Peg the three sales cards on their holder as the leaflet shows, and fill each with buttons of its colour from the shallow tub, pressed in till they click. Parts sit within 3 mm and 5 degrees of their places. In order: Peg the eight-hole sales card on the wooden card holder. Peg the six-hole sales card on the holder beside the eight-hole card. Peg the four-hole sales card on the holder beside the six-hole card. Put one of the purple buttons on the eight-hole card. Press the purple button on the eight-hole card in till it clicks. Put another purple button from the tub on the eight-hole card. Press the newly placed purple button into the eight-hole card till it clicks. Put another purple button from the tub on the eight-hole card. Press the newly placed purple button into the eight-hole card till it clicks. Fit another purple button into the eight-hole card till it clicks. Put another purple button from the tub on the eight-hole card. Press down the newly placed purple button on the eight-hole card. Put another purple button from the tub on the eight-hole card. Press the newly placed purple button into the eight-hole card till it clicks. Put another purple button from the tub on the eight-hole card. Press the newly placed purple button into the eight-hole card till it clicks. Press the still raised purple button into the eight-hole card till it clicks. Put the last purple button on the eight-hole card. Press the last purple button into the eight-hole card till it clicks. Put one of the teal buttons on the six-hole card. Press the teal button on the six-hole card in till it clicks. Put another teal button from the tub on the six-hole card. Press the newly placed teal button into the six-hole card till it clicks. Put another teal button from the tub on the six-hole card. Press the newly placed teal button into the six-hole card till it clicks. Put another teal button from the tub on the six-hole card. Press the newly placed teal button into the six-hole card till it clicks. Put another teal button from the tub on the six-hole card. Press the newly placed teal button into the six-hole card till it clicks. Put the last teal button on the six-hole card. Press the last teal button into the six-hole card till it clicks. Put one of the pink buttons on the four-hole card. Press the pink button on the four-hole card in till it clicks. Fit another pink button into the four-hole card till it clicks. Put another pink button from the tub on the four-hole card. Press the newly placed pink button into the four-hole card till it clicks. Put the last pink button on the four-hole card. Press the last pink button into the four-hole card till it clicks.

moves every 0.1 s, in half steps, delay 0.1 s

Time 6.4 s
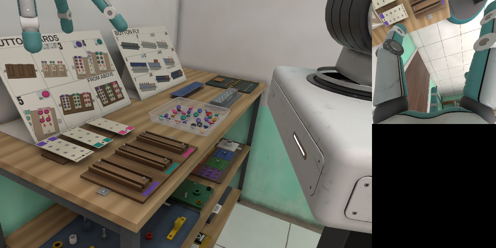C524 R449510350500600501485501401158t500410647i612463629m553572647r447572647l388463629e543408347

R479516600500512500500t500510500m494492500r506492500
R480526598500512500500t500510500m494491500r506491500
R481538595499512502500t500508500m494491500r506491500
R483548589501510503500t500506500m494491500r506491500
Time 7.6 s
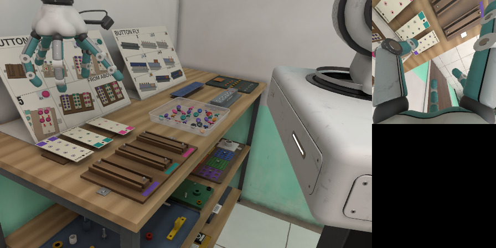C524 R437544399500600500463500407095t500439647i612463629m531543647r469543647l388463629e515423367

R497598522501508503500t500509500m498497500r502497500
R500596515501508503500t500506500
R501586509502506501500t500505500
R502574507500504500500t500502499m499498499r501498499
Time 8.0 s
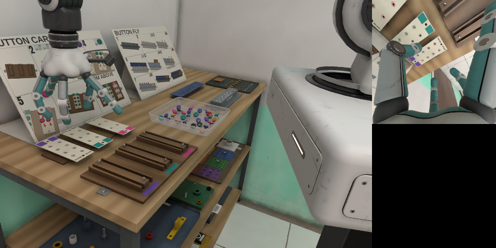C524 R436565404500600499457499410082t500449647i612463629m528539647r472539647l388463629e505434374

R501554503t500506499i498501502m497495499r503495499l502501502
R502536501t500502500i501500500m500500499r500500499l499500500
R502516501t500503500i500501500m499499500r501499500l500501500
Rt500500501i501500499m501502500r499502500l499500499
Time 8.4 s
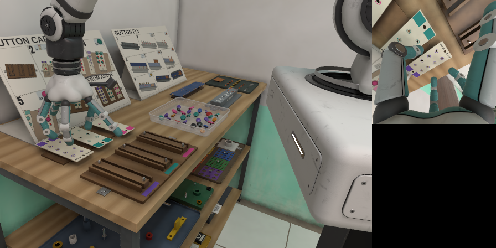C524 R436578405501600499456499410074t500453646i613464629m526536646r474536646l387464629e500441377

hold
Ri503498497
hold
Rt500500499i503499497l496498496
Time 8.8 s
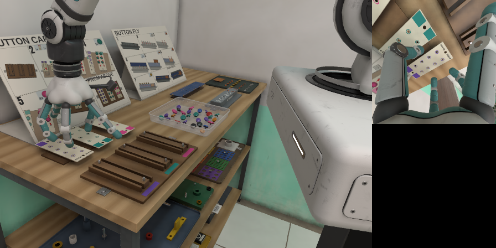C524 R436578405500600499456499410076t500454647i611464631m527537646r473537646l390465632e500441377

Ri501500499
R504496499l497499497
Rl500500499
hold
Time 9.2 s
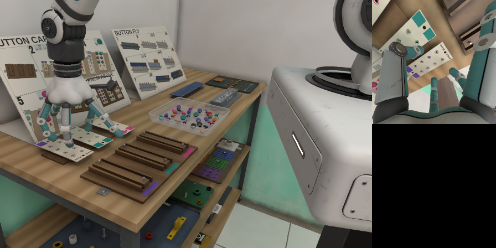C524 R437578405500600499456499410076t500454646i613463629m527537646r473537646l387463629e500441376

hold
R494518494
R487538488l500500501
R489544488
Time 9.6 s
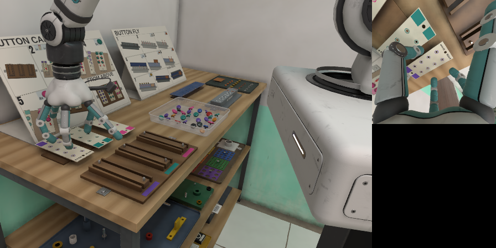C524 R436581404500600499456499410076t500454646i613463629m527537646r473537646l388464629e499442377

R497536495l500500501
R502526501501500503500
R504520501
hold
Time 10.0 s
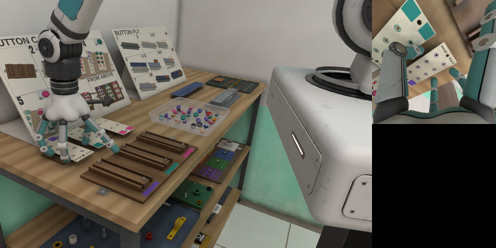C524 R434588403500600500456500410076t500454646i613463629m527537646r473537646l388464630e495448377

Rl499500499
hold
R503500499t500503500m498498500r502498500
Rt500504500m498496500r502496500
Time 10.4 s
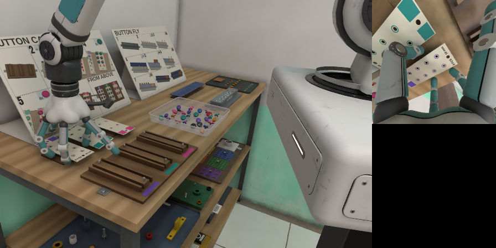C524 R434589403500600500456500410076t500454646i613463629m527537646r473537646l389464631e495448377

Rt500504500m498496500r502496500
Rt500504500m498496500r502496500
Rt500504500m497497500r503497500
Rt500504500m497497500r503497500
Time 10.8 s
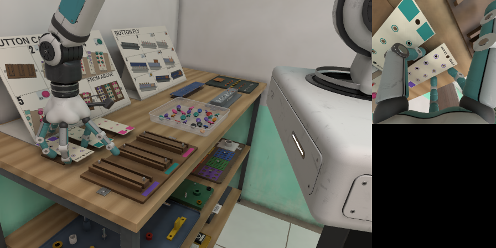C524 R435589403500600500456500410067t500459646i613463629m524533646r475533646l389464631e495449377

Rt500504500m497497500r503497500
Rt500499500m498496500r499500500
R502494501t500502500i498500501m500499500r500499500l499499499
R502486501t500502499i496501503l501500500
R502474501t500504499i495502504r501498499l501500501
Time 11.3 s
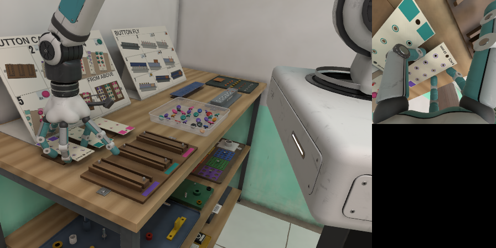C524 R435589403500600500456500410063t500460647i612464630m522531647r477532647l389464631e495448377

R500462500i497501503m499499499l502501501
R500464500t500502500i498501502l504501503
R503480499i497501502m498497499r501499500l503501503
Rl503501502
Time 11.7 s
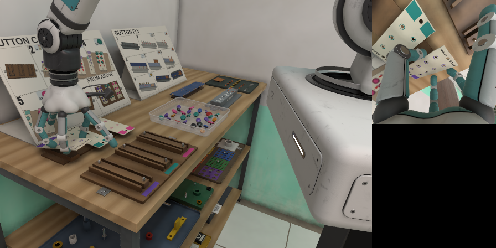C524 R434582403500600500456500410062t500461646i608465633m523532646r477530646l392465633e497444376

Rm499497500
Ri500500501l501500501
R502504501
R502516501
R502522501t500503499i500500499l500500499
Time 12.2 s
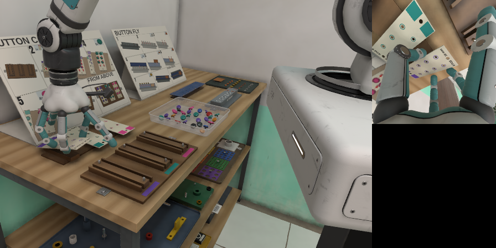C524 R434583403500600500456500410061t500461647i607465634m523532647r478530646l393465634e497444376

R502522501i502499498l499500499
R502518501
R502514501i499500500r501499500l497499497
R502508501t500499500i498501501r500500501l497499498
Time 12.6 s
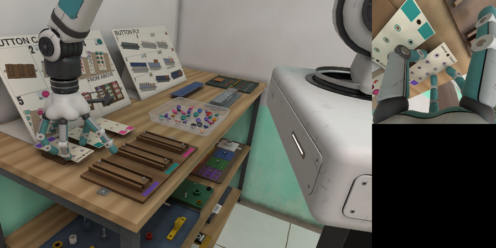C524 R435588403500600500456500410058t500463646i608465634m522530646r478530646l395466636e496447377

Rt500496501i501500499m502503500r498503501l494498495
Rt500491501i506498496m505507500r495507501l493498494
Rt500491501i507498495m505508500r495508500
Rl496499497
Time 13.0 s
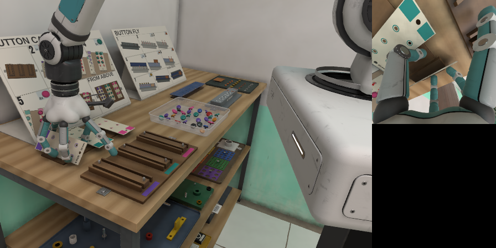C524 R435589403500600500456500410064t500460646i608465633m523532646r477532647l391464633e495448377

Rt500497500m502503500
Rr499501500
hold
hold
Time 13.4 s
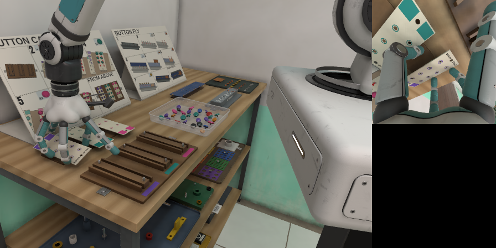C524 R435589403500600500456500410077t500454647i612464630m527537646r473538647l388464630e495448377

hold
R500496500
R500492500
R502490501
R503488499
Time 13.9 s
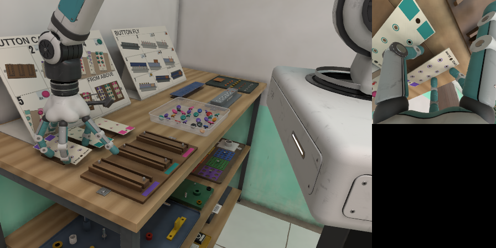C524 R434588403500600500456500410077t500453647i612464630m527538646r473538647l388464630e495448377

R501486498
R499482496
R499476491
R497472489
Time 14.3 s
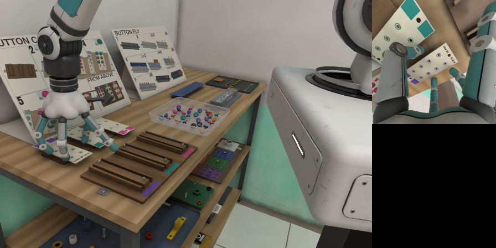C524 R434586403500600500456500410077t500453647i612464630m527538646r473538647l388464630e496446376

R498478493
hold
hold
hold
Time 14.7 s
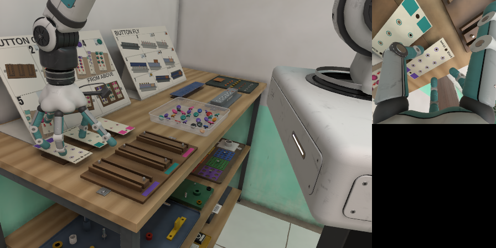C524 R433582401500600500456500410077t500453647i612464630m527538646r473538647l388464630e497444375

hold
R503520499
R505540497501498498500
R505540497
R502524501
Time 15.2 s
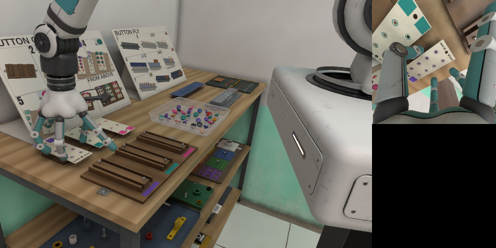C524 R434586401500600500456500410077t500453647i612464630m527538646r473538647l388464630e496447376

R502510501
hold
hold
Rt500502500m499499500r501498500
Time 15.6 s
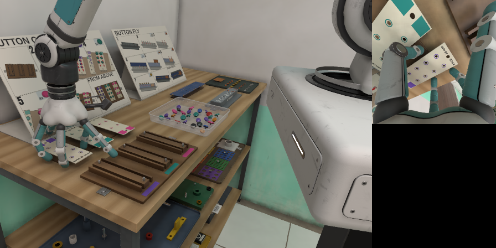C524 R434590401501600500456500410077t500453647i612464630m527538646r473538647l388464630e494449376

Rt500505500m497496500r503496500
Rt500505500r503496500
Rt500505500m497496500r503496500
Rt500505500m497496500r503496500
Rt500505500m497496500r503496500
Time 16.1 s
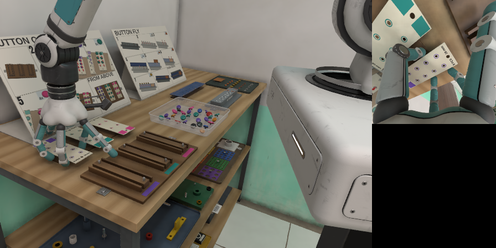C524 R434590401501600500456500410066t500459647i612464630m524534646r476533647l388464630e494449376

Rt500505500m497496500r503496500
Rt500503499m499499499r501498499
Ri499500501m500499499l501500501
Ri498500502l502500501
Rm500498500l502501502
Ri498501502
Rl503501503
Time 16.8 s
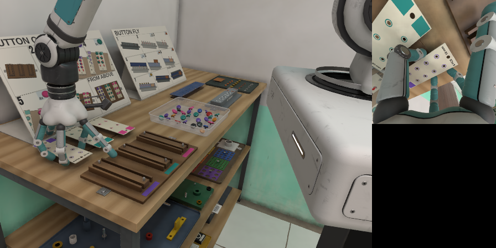C524 R434590401501600500456500410063t500461647i610464632m523533646r477532646l390464632e494449376

R502496501r500498500l501500501
R502490501
R502480501
R503468499
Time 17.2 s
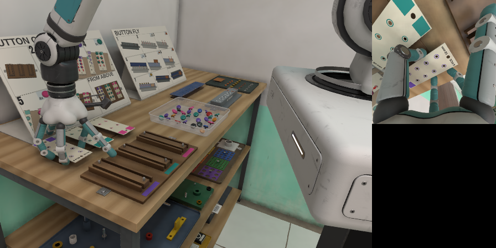C524 R434589401501600500456500410063t500461647i609465633m523532647r477532647l391465633e495448376

R503460499
R502470501
hold
hold
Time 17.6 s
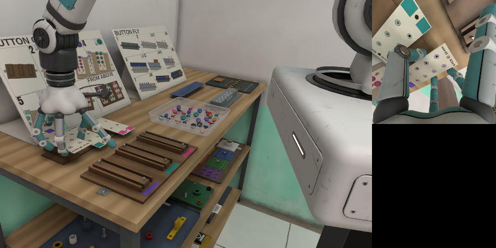C524 R434583401501600500456500410063t500461647i609465633m523532647r477532647l391465633e497444375

hold
R520492489
R540486479
R565486468499500502500
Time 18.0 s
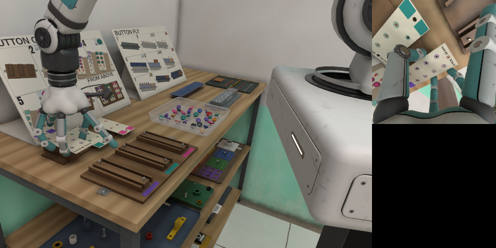C524 R436582400501600500456500410063t500461647i609465633m523532647r477532647l391465633e498443375

R580492460
R587496456
R587498456
R587500456498500499500
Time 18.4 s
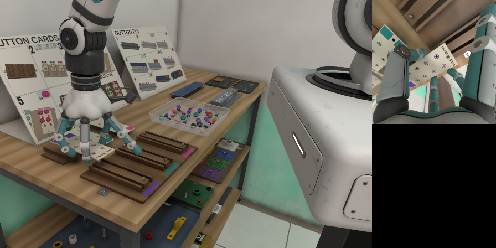C524 R455581390499600500456500410063t500461647i609465633m523532647r477532647l391465633e506432370

R585502457
R577504461
R565506468
R546510479
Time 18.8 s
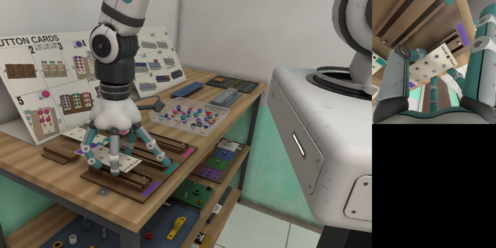C524 R471582382499600499456499410063t500461647i609465633m523532647r477532647l391465633e511426367

R529510486
R514506494
hold
hold
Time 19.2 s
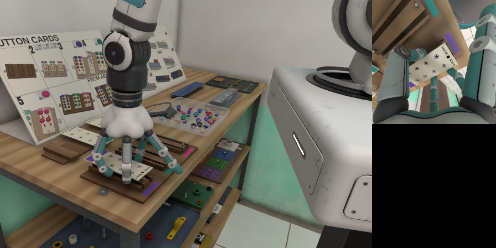C524 R475583380500600499456499410063t500461647i609465633m523532647r477532647l391465633e511426367

R502498501
hold
R506502502
R508506502
R506508502
R504508501
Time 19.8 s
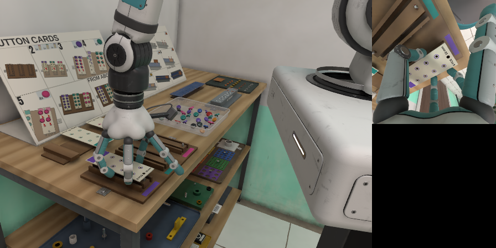C524 R476584380500600499456499410063t500461647i609465633m523532647r477532647l391465633e511427367

R502508501
R502508501
hold
R501502503
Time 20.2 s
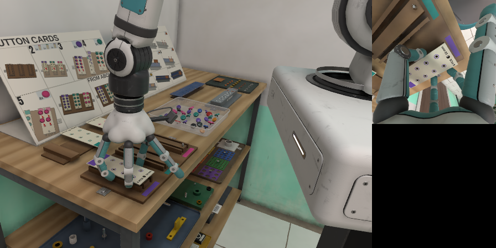C524 R476586380500600499456499410063t500461647i609465633m523532647r477532647l391465633e509428368

R502500501
R501502498
R503504499
R502506501
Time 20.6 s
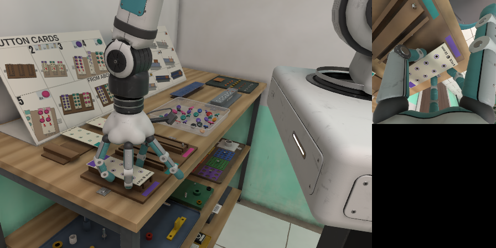C524 R476587380500600499456499410063t500461647i609465633m523532647r477532647l391465633e509429368

R502506501
R502506501
R504504501
hold
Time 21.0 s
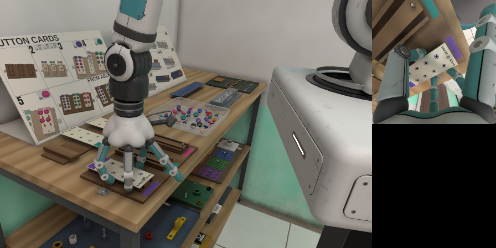C524 R476589380500600499456499410063t500461647i609465633m523532647r477532647l391465633e508430369

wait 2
Rt500501500m499499500r501499500
Rt500501500m499500500r500499500
Rt500499500m500501500r500501500
Rm501501500r499501500
Rt500498500m502501500
Rm502501500r499501500
Rt500495500m503504500r497504500
Rt500494500i502499498m503504500r496504500l498499498
Ri503499497r497504500l497499497
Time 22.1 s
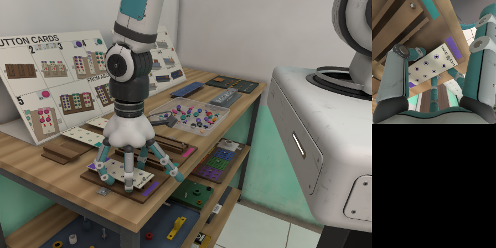C524 R476589380500600499456499410068t500458647i609465633m525534647r476534647l391465633e508430369

Rt500498500l497499497
Ri503499497l497499497
Rl496499496
R502494501i504499496
R502488501
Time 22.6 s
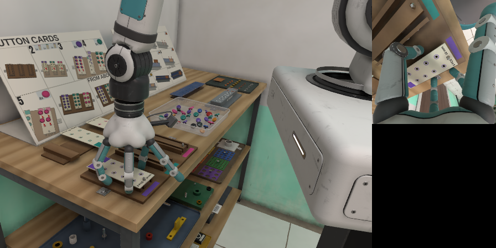C524 R476589380500600499456499410077t500453647i610464632m527538647r473538647l390464632e508430369

R502476501
R502462501
R500464500
R502480501
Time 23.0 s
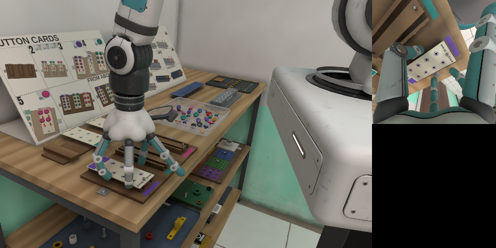C524 R476584380500600499456499410077t500453647i610464632m527538647r473538647l390464632e511426367

R502496501
R502500501
hold
R501494504500504500500
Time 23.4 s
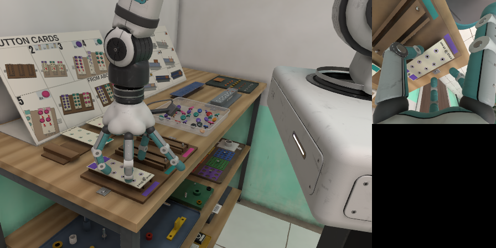C524 R476582380500600499456499410077t500453647i610464632m527538647r473538647l390464632e513425367

R497488510500510500500
R495486515500518500500
R495488515500528500500
R495490515500536500500
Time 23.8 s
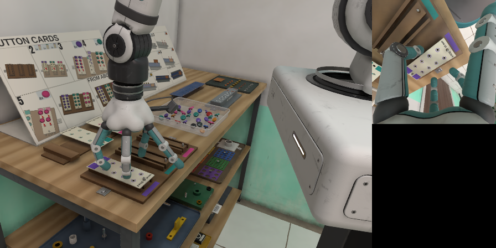C524 R475580382500600499450499413077t500453647i610464632m527538647r473538647l390464632e514424367

R495492515500538500500
R495494515500538500500
R493496515500538500500
R493496517500538500500
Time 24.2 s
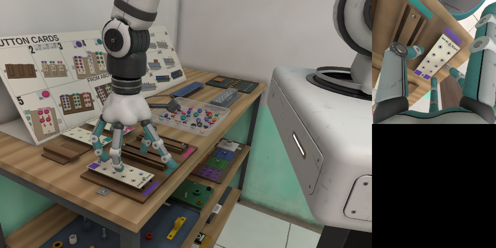C524 R474579385500600499428499430077t500453647i610464632m527538647r473538647l390464632e514424368

R493496517500538500500
R493496517500538500500
R491496516500538500500
R491496516502538501500
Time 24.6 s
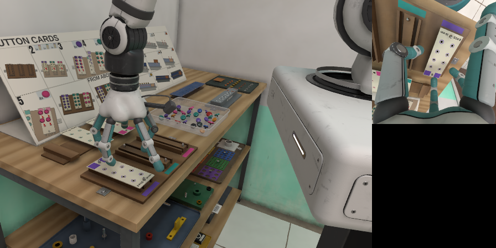C524 R472578388500600499412499453077t500453647i610464632m527538647r473538647l390464632e514425370

R491496516502538501500
R491496516500538500500
R488496517500538500500
R486496517500538500500
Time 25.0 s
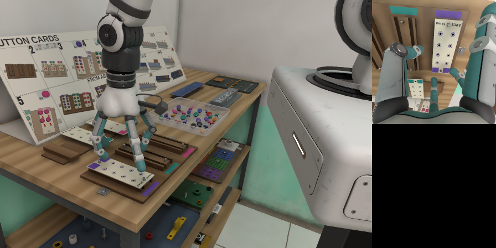C524 R469577392500600500402500480077t500453647i610464632m527538647r473538647l390464632e514425371

R486498517500538500500
R486498519499538502500
R486498517500538500500
R486498517500538500500
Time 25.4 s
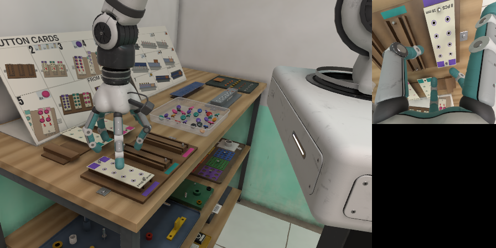C524 R466577396499600500400499509077t500453647i610464632m527538647r473538647l390464632e513427373

R486498519500538500500
R484498518500538500500
R484498518500538500500
R484498518500538500500
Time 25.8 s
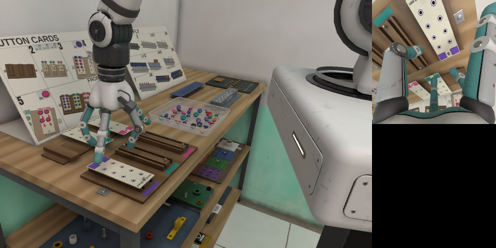C524 R462577399500600500407500537077t500453647i610464632m527538647r473538647l390464632e511429374

R484498518500538500500
R481498519502536501500
R481498519502538501500
R481500519499538502500
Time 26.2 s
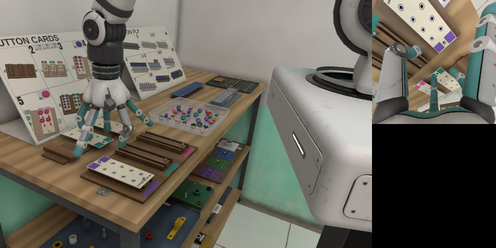C524 R458577403500600500421500561077t500453647i610464632m527538647r473538647l390464632e510431376

R481500519499538502500
R481500519500538500500
R481498519500538500500
R481500519500538500500
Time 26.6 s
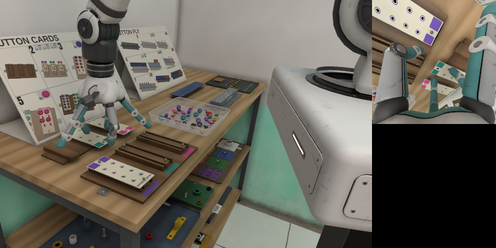C524 R454577407500600500441500581077t500453647i610465632m527538647r473538647l390464632e508433378

R481500519500538500500
R481500521500538500500
R481500521500538500500
R481500521500536500500
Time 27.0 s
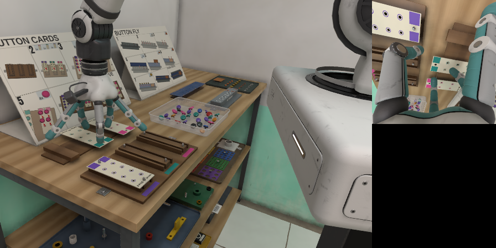C524 R449578412500600500467500594077t500453647i610465632m527538647r473538647l390464632e506436380

R481502521501536503500
R481502521501538503500
R481502521500538500500
R481502521500538500500
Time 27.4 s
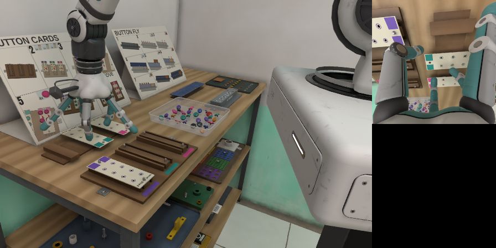C524 R444578417500600500498500600077t500453647i610465632m527538647r473538647l390464632e503441383

R481502521500538500500
R483502520500538500500
R483502520500538500500
R484504518500536500500
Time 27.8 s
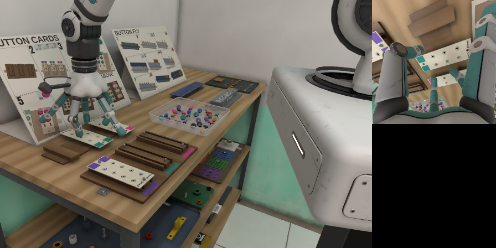C524 R440579421500600500523500597077t500453647i610465632m527538647r473538647l390464632e502444384

R486504517501530503500
R490506513501522503500
R492510512500514500500
R495508509
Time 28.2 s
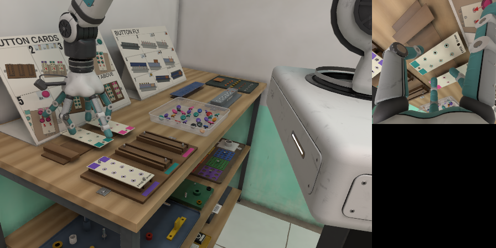C524 R437580425500600500544500590077t500453647i610464632m527538647r473538647l390464632e500447386

Ri502499498
R502500501
hold
hold
